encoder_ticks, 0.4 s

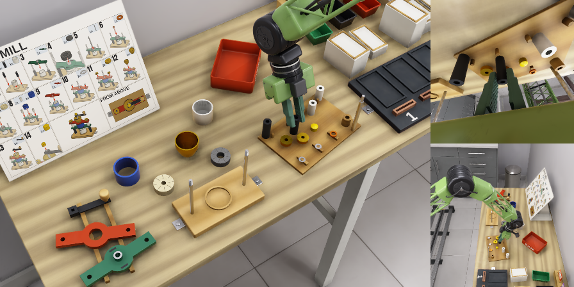R joints 13 53 92 7 61 10, 830 -148 43, -38 20 -90, -46 -89 0, 18. Torso joints 664. Base. Camera 576 704 1099, 30 -53 -79, -87 -50 1
2193,2645,3090,2129,2738,2158,18,664,0,0,2048

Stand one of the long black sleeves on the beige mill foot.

2194,2633,3088,2128,2752,2160,12,664,0,0,2048
